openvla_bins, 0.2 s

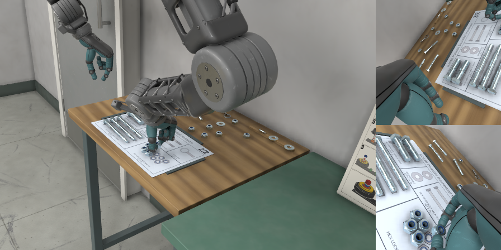R -81 66 1050, -6 89 46, 39 -40 83, 6, tips 18 32 106, 18 61 108, 7 44 63, -10 42 56. L -289 -159 1228, -15 88 45, -99 -10 -13, 4, tips 15 -33 124, 16 -61 126, 6 -44 74, -10 -40 66. Base. Camera 568, 5 -89 -46

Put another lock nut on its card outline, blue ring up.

127 129 129 128 128 128 0 128 128 128 128 128 128 128 128 128 128 128 128 128 128 128 128 128 128 12 128 128 128 128 128 128 128 128 128 128 128 128 128 128 128
